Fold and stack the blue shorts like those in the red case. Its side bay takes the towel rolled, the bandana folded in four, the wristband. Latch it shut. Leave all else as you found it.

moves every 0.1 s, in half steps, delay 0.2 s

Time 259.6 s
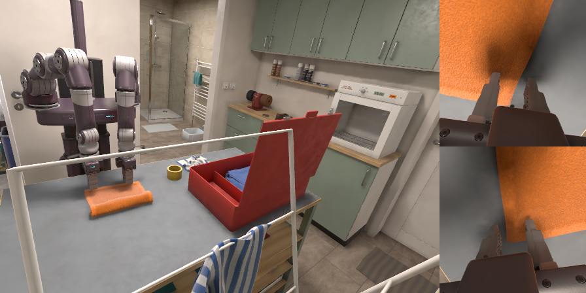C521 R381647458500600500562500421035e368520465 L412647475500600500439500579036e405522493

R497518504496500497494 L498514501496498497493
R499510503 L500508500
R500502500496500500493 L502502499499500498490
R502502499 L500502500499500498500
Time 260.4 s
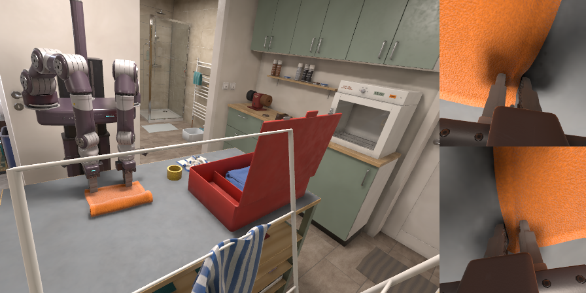C521 R381651458503600497562495422020e367525467 L412650474503600496438505578021e405526492

R501502497497500499497e496504504 L502502499499500498497e503504496
R501500497497500499500 L504502498
R502500499497500499497 L503502501498500496497
R501502497497500499500 L502502499496500497500
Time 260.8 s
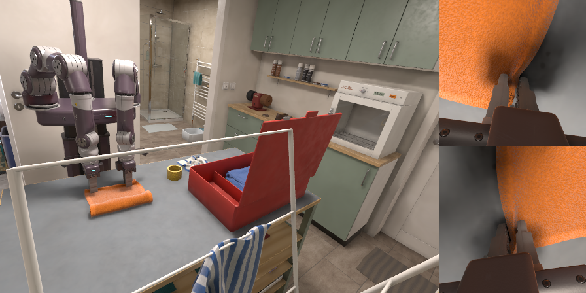C521 R382651457504600495562494422014e366526468 L413650474504600495438506578015e405526492

R502500499499500498494 L501502502497500499494
R502500499499500498494 L503502501499500498494
R499502498 L503502501
R501502497
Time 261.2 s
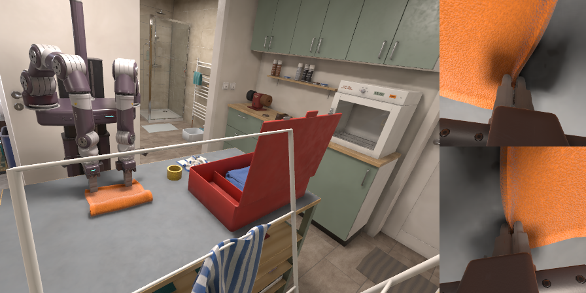C521 R382651456505600494562492422005e364526469 L413650473505600493438509578006e404526494

L504504498
R503500496500500500490
R504500494 L505502497
R507492492501500502500 L509494491503500501500
